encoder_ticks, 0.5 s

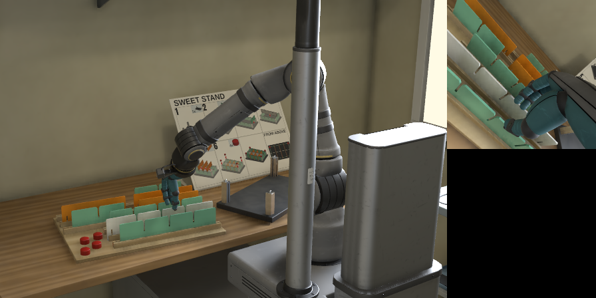R joints 0 5 46 126 -56 39 93, 386 221 949, 0 0 -100, 99 -11 0, 26, tips 13 20 104, 18 59 105, 4 59 105. Torso joints 530. Base. Camera -1020 942 1597, 81 -50 -30, -53 -85 0
2050,2106,2575,3485,1409,2497,3106,26,13,20,104,18,59,105,4,59,105,530,0,0,2048

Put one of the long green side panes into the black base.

2029,2122,2583,3480,1392,2519,3144,26,13,20,104,18,59,105,4,59,106,530,0,0,2048
